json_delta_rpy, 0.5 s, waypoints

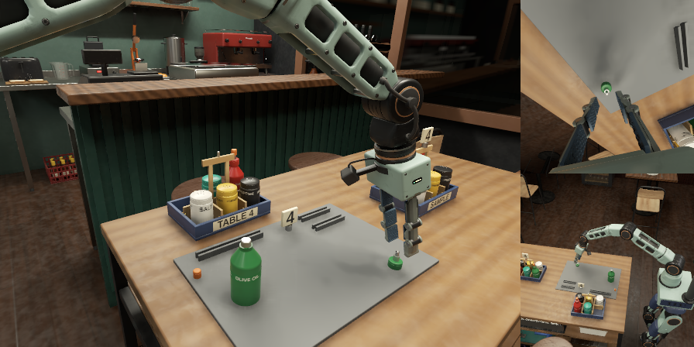R 724 -217 77, 28 -9 -96, 31 95 0, 41. Base. Camera 181 -465 416, 57 73 -37, 79 -61 2

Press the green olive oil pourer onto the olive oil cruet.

{"arm": {"position": {"x": -0.3, "y": 1.4, "z": -20.5}, "rotation": {"roll": -0.1, "pitch": -0.2, "yaw": 0.0}}, "base": {"forward": 0.2, "left": 0.0, "turn_left": 0.0}}
